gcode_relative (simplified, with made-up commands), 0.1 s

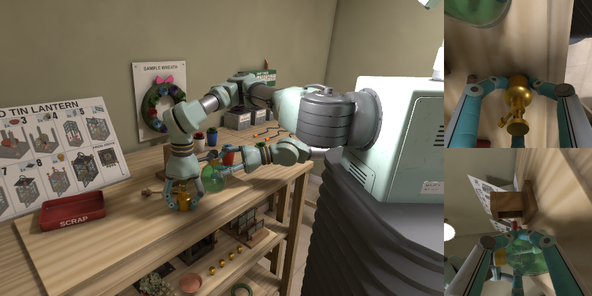R 321 438 76, -1 98 -21, -50 -19 -85, 49, tips 0 -8 147, 9 3 147, -69 39 148. L 165 524 33, 0 0 -100, -39 -92 0, 39, tips 0 28 147, 24 -14 147, -24 -14 147. Base. Camera -471 429 450, 93 -1 -37, 0 -100 2

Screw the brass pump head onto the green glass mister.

T1 G91 G1 X0.0 Y0.0 Z0.0 A0.0 B0.0 C0.0 S33.8
T2 G91 G1 X0.1 Y0.1 Z7.7 A0.0 B0.0 C0.0 S21.9
T2 M100 (thumb) 0.0 -5.9 -3.7
T2 M100 (index) -6.9 3.9 -5.8
T2 M100 (middle) 7.0 3.8 -5.8
